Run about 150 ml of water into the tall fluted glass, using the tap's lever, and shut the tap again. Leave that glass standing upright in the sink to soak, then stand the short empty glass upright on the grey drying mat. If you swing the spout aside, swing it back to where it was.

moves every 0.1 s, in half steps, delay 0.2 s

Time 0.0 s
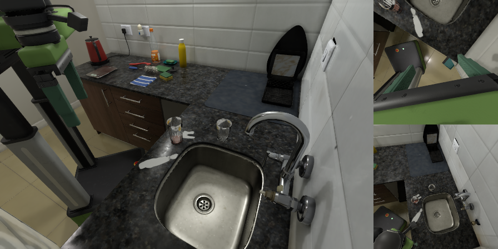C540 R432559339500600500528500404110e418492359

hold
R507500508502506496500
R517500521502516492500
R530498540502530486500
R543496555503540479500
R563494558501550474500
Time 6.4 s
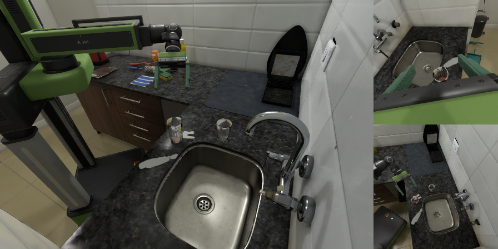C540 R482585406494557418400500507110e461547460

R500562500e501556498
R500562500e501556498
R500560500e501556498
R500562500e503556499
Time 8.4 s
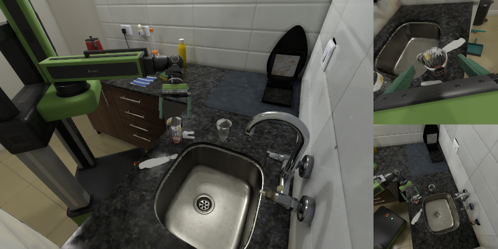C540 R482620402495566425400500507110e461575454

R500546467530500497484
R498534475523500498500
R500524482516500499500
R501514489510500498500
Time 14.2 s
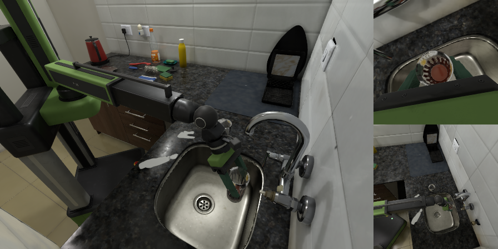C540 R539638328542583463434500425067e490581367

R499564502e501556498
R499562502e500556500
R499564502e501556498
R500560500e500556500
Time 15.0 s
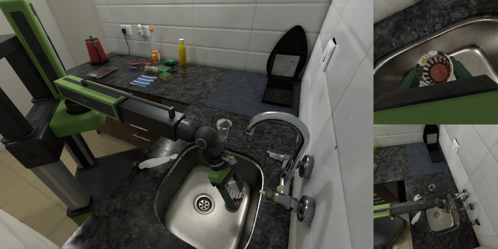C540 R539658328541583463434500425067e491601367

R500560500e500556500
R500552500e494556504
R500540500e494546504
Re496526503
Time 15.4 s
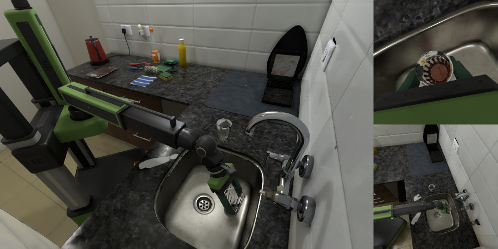C540 R539667329541584464434500425067e491611367

hold
hold
hold
R500502500500500500532
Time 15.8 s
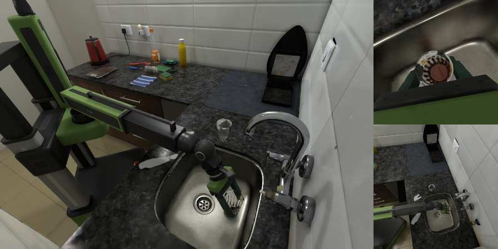C540 R539672328542583463434500425067e490617367

hold
hold
R500500500
hold
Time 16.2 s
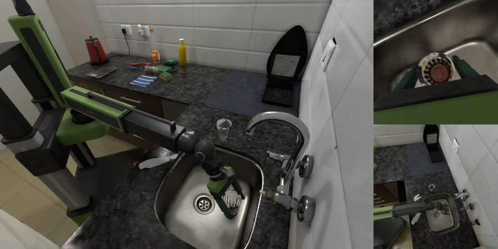C540 R539673328542583463434500425091e490617367

hold
hold
hold
R500496500
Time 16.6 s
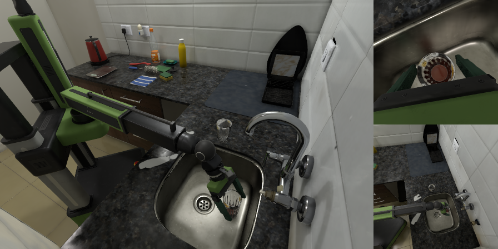C540 R539673328542583463434500425099e490617367

R500488500e500488500
R500472500e500472500
R500456500e499458502
R500440500e496448503
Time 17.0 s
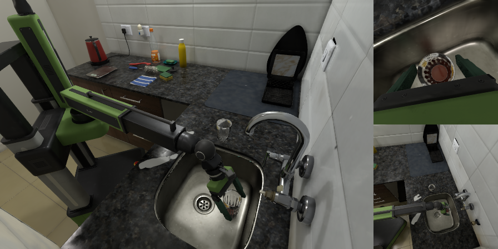C540 R539671328542583463434500425099e490617367

R500432500e493444506
R500434500e494444504
R500436500e496444503
R500438500e499444502
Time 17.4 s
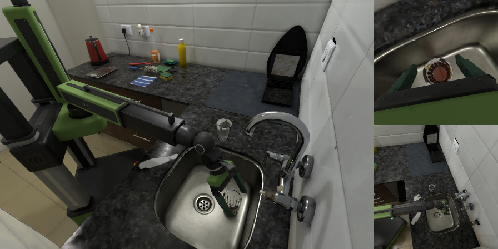C540 R539662328543582462434500425099e489608367

R500438500e499444502
R500436500e499444502
R500438500e499444502
R500446500e504444497
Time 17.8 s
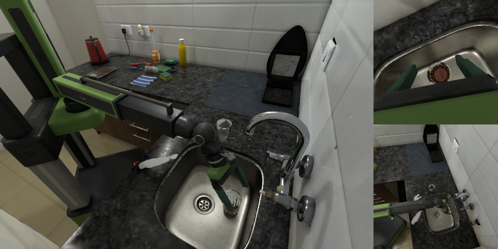C540 R539652328543582462434500425099e489598368

R500460500e507456494
hold
hold
hold
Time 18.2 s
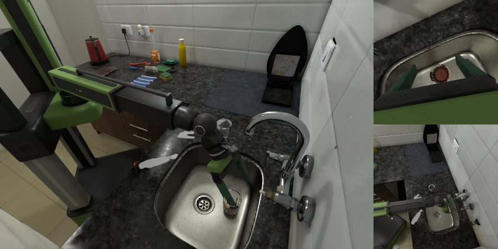C540 R539643328542583462434500425099e490589367

R508492511495502496500
R518482522492504489489
R528470540485506484500
R534460549483508481471
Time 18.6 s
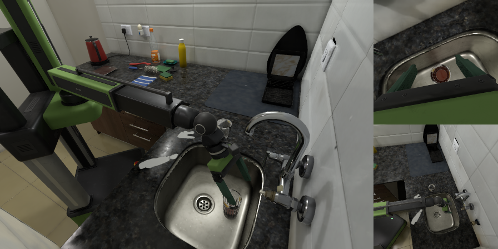C540 R540642329543582461433500425099e490588368

R545452559480510477500
R556444559476512476477
R566442544476512476500
R571444522477510478489
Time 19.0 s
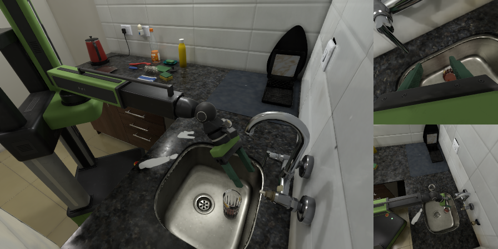C540 R546636338550572451430500429062e490588380

R563450498480506482500
R550456484483504483493
R534466480488502488500
R521474483491500491500
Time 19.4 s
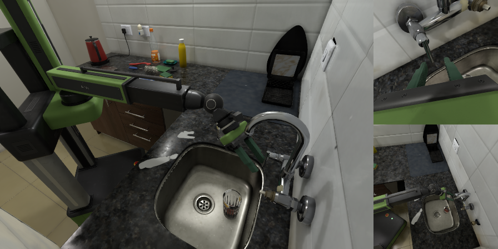C540 R557627341554558439426500433038e498588392

R511484492494500495500
hold
hold
R500498500500500500463
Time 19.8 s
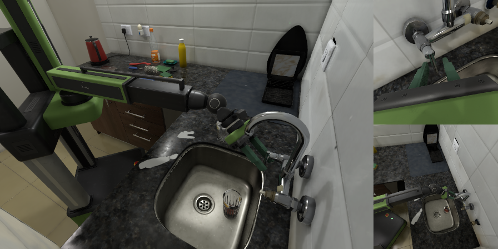C540 R561623338557552436425500434037e500588391

hold
hold
hold
hold
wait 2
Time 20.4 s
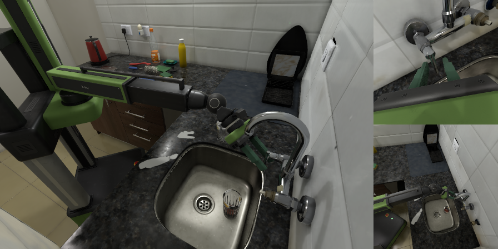C540 R561622339557552436425500434031e500588392

hold
R499500497
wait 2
R498500495491492509500
R497500492481482522500
R493498486465470537500
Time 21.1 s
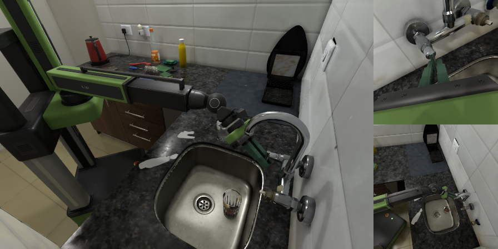C540 R561622339557552436425500434009e500588392

R491496482456462548500
R490492480446456554500
R490490480442454559500
R490486480440454558500
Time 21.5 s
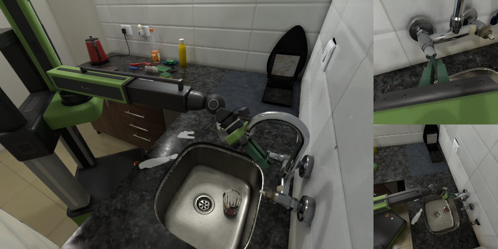C540 R560622337557551436438476425010e499588390

R491484481441456554500
R492482483447462548500
R493484486455468539500
R495488491468478525500
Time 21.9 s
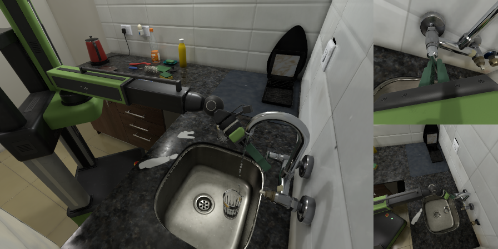C540 R559620334558548434475434429010e497588388

R496490494480486515500
hold
R497496496494496504500
hold
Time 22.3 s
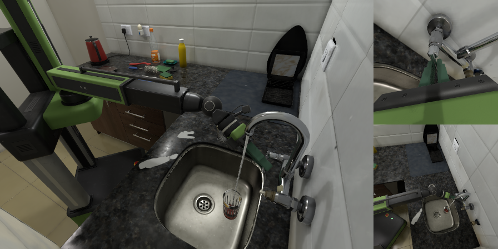C540 R558618332559546433498418442010e496588388

hold
R499498497
hold
hold
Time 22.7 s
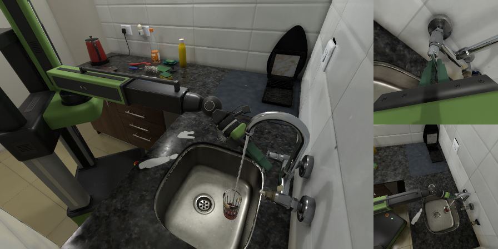C540 R558618332559545433500417444009e496588388

hold
hold
hold
hold
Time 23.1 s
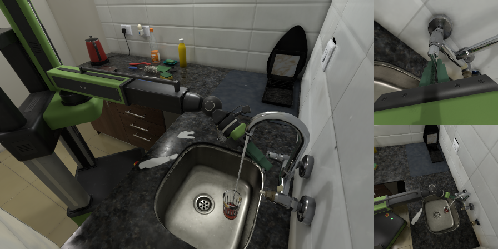C540 R558618332559545433500417444009e496588388

hold
hold
hold
hold
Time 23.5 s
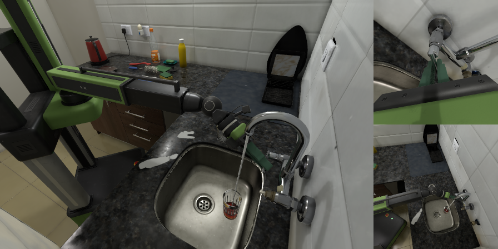C540 R558618332559545433500417444009e496588388

hold
hold
hold
hold
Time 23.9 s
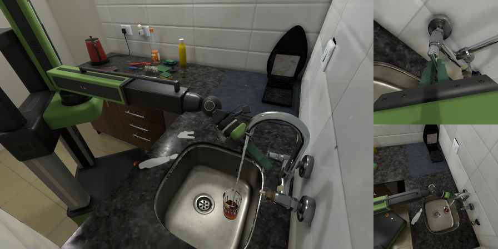C540 R558618332559545433500417444009e496588388

hold
hold
hold
hold
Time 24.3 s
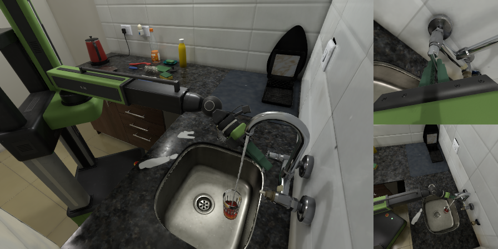C540 R558618332559545433500417444009e496588388

hold
hold
hold
hold
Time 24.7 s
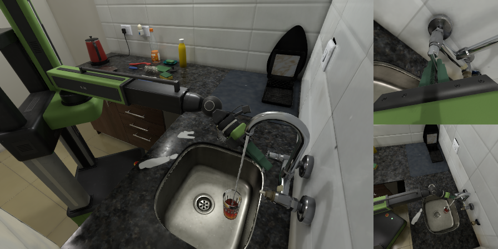C540 R558618332559545433500417444009e496588388

hold
hold
hold
R499498497502500496500
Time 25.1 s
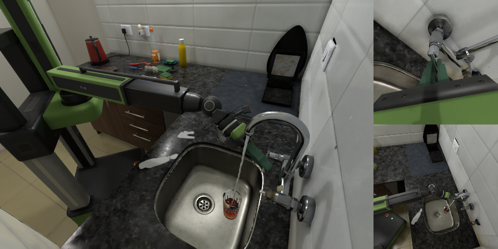C540 R558618332559545433500417444009e496588388

R500502500511506490500
R501506503523514480500
R504512506538526467500
R506514511549536457500
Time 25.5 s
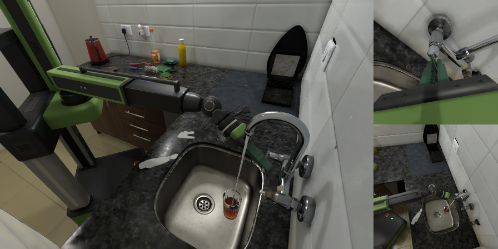C540 R558618332559545433499418443009e496588388

R507516514559544450500
R508516517561546445500
R509512518562548443500
R511510519560546442500
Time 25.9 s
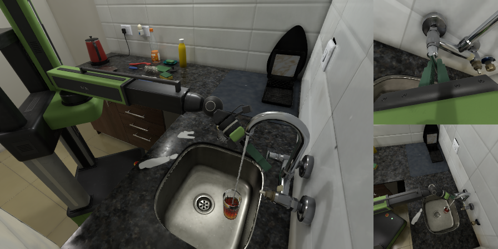C540 R559620334558548434472437428010e497588389

R511508519553544448500
R509504518544538454500
R507502514534530465500
R506502511524520473500
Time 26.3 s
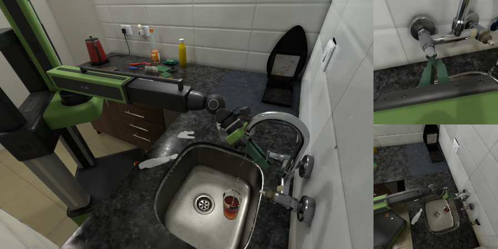C540 R560622337557551436436479426010e500588390

R504500506514512484500
hold
R503500504
hold
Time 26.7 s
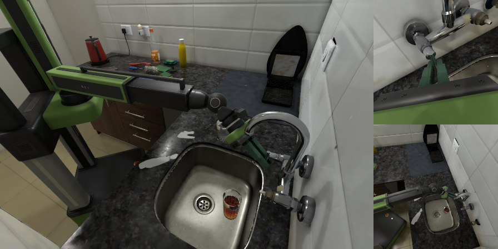C540 R561622339556552435424501435010e501588392

hold
R503500504504500495526
hold
hold
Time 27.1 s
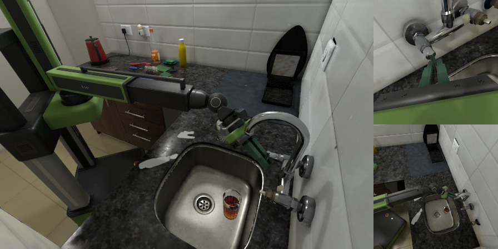C540 R561622339555552435423501436009e501588392

hold
hold
hold
R495500506500498500511
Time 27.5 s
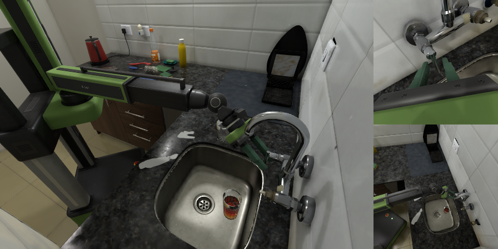C540 R562622339556552435423503436035e501588392

R484500519
R470494537498496499511
R459488554494494499500
R450478574489490495512
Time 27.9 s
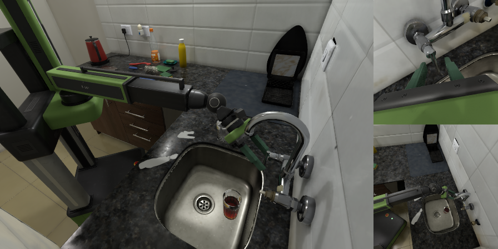C540 R561622340557552436424504435046e500588393

R445468594486484493500
R443460608483482490516
R445458613484482488500
R448462619488486488517
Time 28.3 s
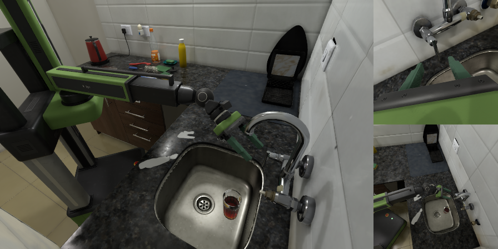C540 R553619352562547437428502431064e488588403

R452470621490490489500
R453484624494496495510
R453500624500504500500
R455516614506512507500
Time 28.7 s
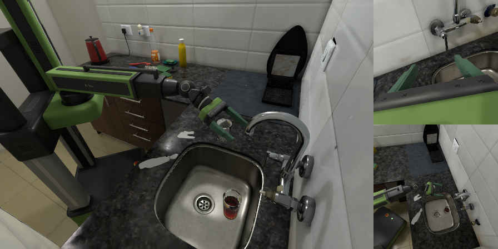C540 R543613373570537439434500425095e472588420

R460528599509516509500
R469532576510518511500
R476530555511516510500
R486524535507512508500
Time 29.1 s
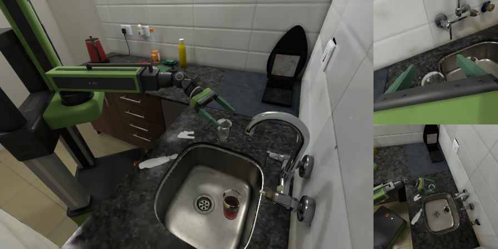C540 R535614393567539436431500428104e466588439

hold
hold
R500504500502502501500
hold
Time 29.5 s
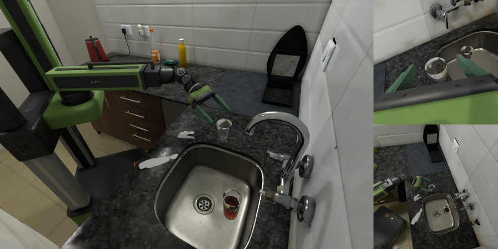C540 R532618400560545433426500433104e467588447

hold
hold
hold
R507516494505500504500
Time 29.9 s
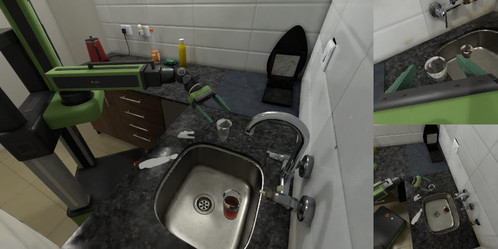C540 R532618400559546433425500434104e468588447

R515532487510500511500
R524552478518500517500
R528562473523500522500
R528564473527500524500
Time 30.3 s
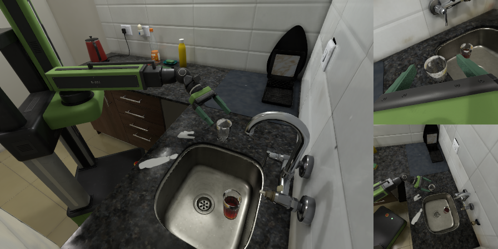C540 R533620400558549434425500434104e470588446

R525560474525500523489
R520550481520498518500
R516538485516498514500
hold
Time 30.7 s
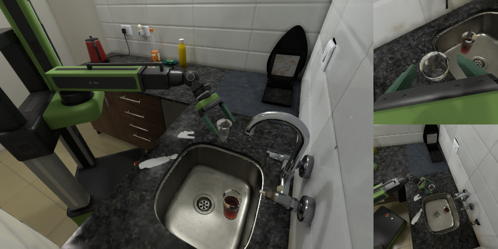C540 R538631395550565442425499434103e479587437

R504510495
hold
R500500500502500501460
R500500500500500500460
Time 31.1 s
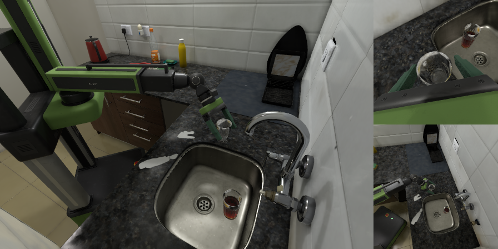C540 R540635393547571447426499433093e484588433

R500500500500500500460
R500500500500500500460
R500500500500500500490
R500500500500500500490
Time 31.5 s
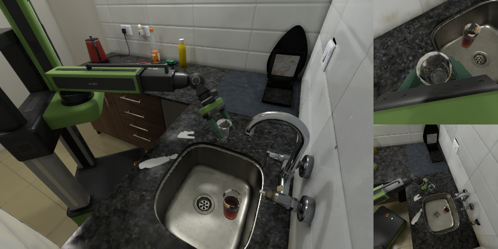C540 R540636393547571448426500433065e484588432

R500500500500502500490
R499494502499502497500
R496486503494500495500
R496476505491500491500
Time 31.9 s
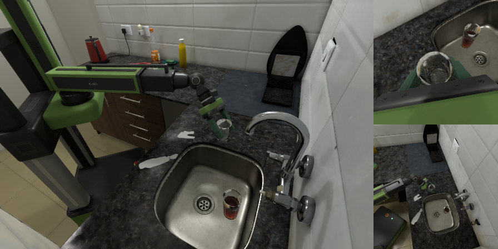C540 R540636393546571447425499433065e484588433

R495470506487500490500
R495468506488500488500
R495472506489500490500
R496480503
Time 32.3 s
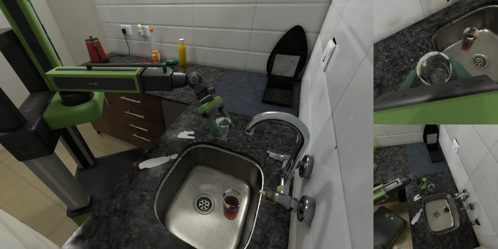C540 R539633393549568445425500434065e481588435

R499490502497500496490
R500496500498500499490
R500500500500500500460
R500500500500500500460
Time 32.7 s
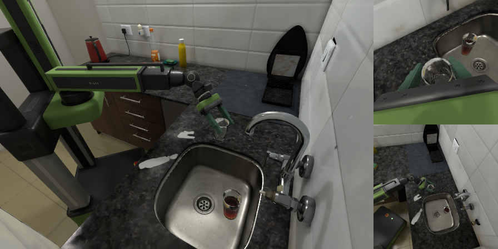C540 R538629394552562441425500434067e479587437

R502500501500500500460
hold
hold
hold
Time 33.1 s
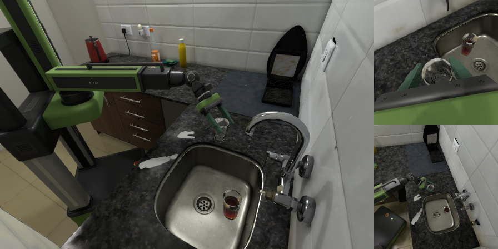C540 R538629394552562441425500434068e479587437

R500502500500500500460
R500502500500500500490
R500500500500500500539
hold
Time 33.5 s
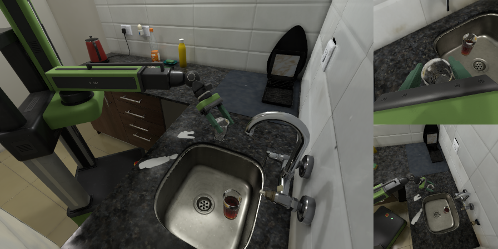C540 R539629394552562441425499434065e479587438

hold
hold
hold
hold
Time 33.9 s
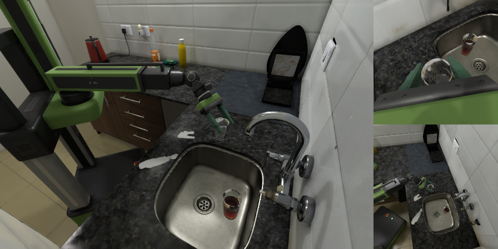C540 R539629394552562441425500434065e479587438

hold
hold
hold
hold
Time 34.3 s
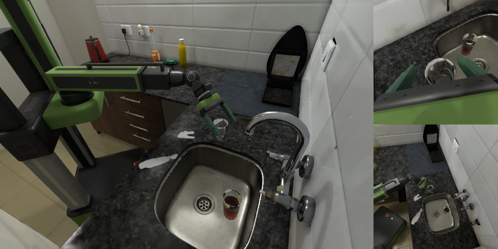C540 R539629394552562441425499434104e479587438

hold
R496510498504500502500
R494520499508500506500
R490530498513500510500
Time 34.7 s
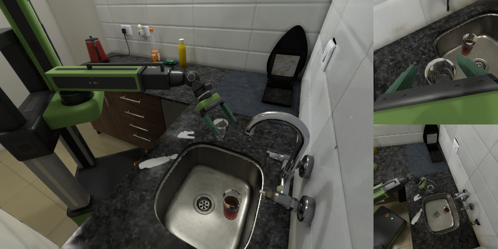C540 R539629394552562441425499434104e479587438

R490532498514500513489
R490528498515500511500
R491522500511500510500
R496514500
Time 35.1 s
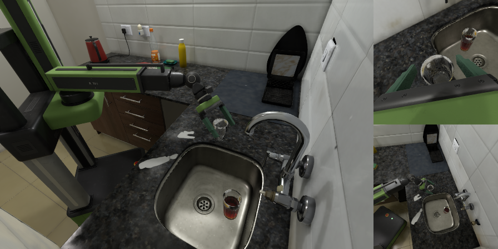C540 R537632394550566444425500434102e480588435

hold
hold
R500500500500500500460
R500500500500500500460
